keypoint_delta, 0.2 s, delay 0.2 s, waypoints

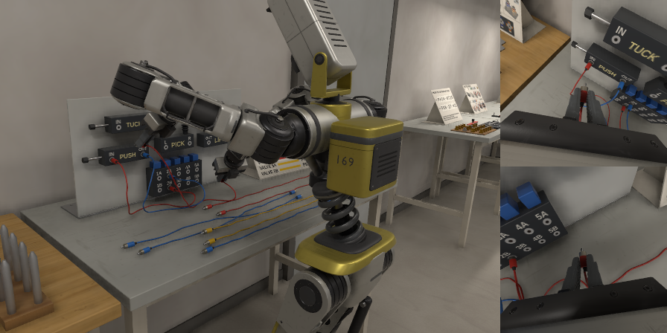R -93 447 1442, -33 70 64, 89 0 46, 13. L -314 265 1195, -65 71 28, 40 1 92, 13. Base. Camera 526, 1 27 96, 100 -2 0

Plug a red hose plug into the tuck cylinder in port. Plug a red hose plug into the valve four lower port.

R454511493475498475447498472 L452468510525501527525501556 B500500500
